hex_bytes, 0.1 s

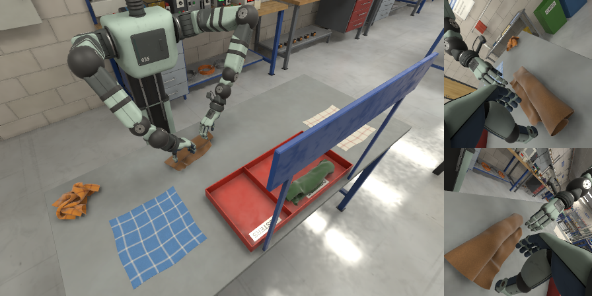R -171 699 637, -1 100 0, 63 0 77, 66, tips 13 0 104, 18 78 105, 3 78 105, -11 79 103. L -74 698 776, -1 100 -1, 63 1 77, 50, tips 13 -8 105, 18 -71 106, 3 -71 105, -11 -71 102. Base. Camera 770, -1 72 69, 100 1 0

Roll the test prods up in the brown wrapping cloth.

80080080080080080064B8008318008007CF8008007D68008007D780080080080080080080085B8007F180080082A800800800800800810800800800800
